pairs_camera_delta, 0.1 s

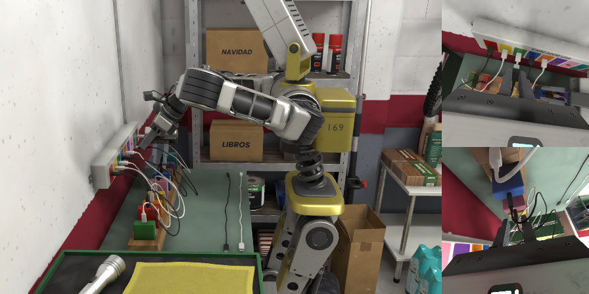R -211 50 1374, -2 94 -33, 100 1 -1, 25. L -233 -10 1214, -65 71 28, 2 -35 93, 15. Base. Camera 703, 0 -93 -35

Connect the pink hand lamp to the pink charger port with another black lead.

R: position x=+1 y=-49 z=+18 rotation rx=+0.5 ry=+0.0 rz=+0.0 | L: position x=-7 y=-15 z=+49 rotation rx=+0.1 ry=+0.0 rz=+0.1 grip=-15 | base forward=+0 left=+0 turn_left=+0.0
